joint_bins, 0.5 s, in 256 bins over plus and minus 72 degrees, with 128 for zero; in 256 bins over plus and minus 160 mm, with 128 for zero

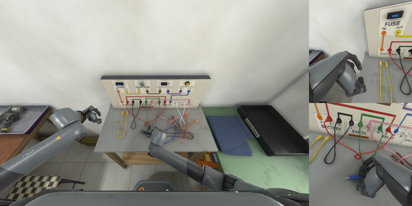R joints 9 19 -60 97 -11 -61 96, 450 45 -2, -1 42 -91, 95 -28 -15, 0, tips 17 38 106, 25 54 108, 6 44 64, -13 42 58. L joints -20 70 -10 132 28 -57 91, 469 330 167, 13 -36 -92, -81 -57 11, 10, tips 17 -28 108, 26 -65 109, 6 -44 75, -13 -40 67. Torso joints 746. Base. Head 0 49. Camera 128 0 699, 66 0 -75, 0 -100 0

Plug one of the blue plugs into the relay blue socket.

129 129 132 140 130 115 129 0 128 125 129 129 130 129 128 129 127 128 128 128 128 128 128 128 128 128 128 27 128 128 128 128 128 128 128 128 128 128 128 128 128 128 128 128 128 128
